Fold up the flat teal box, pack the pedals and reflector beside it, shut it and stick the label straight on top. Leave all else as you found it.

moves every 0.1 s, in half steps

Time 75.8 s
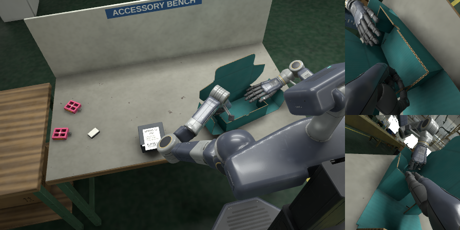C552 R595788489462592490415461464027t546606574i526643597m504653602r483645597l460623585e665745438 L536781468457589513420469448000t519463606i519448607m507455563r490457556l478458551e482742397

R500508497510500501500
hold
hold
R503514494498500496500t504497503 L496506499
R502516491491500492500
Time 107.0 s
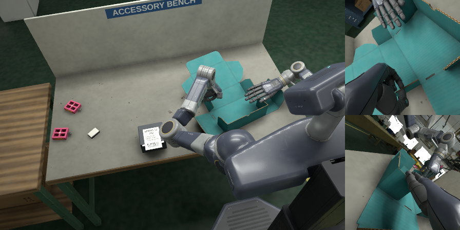C552 R595787489460591494416460462026t546607573i526643597m504653602r483645597l460623585e666747436 L527774483463593499420468450000t518462605i519447607m506457571r490460563l479461557e485733409

R501522496t506494507 L509500478504498504500t503482489m500500497r500500497e490502488
L506502478504498504500i505520484m500500497r500500497l500500498
L507506477504500504500
Rt505494507 L510506477506500503500t502482488m500500497r500499497l500500498
L510510474504500504500
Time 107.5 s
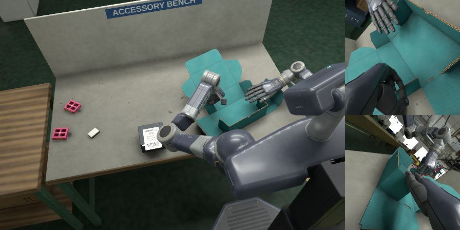C552 R595787489460591494416460462026t547607573i526643597m504653602r483645597l460623585e666747437 L530774478460592505421468448000t519461605i519447608m507457566r490460559l479461553e483735405

Rt505494507 L510514474503500503500m500500497l500499498
Rt506494507 L510518474502500504500
Rt505495507 L509522476500500503500m500499498r499499499
Rt506494507 L504520484499500501500
Rt505495507 Ll500499499
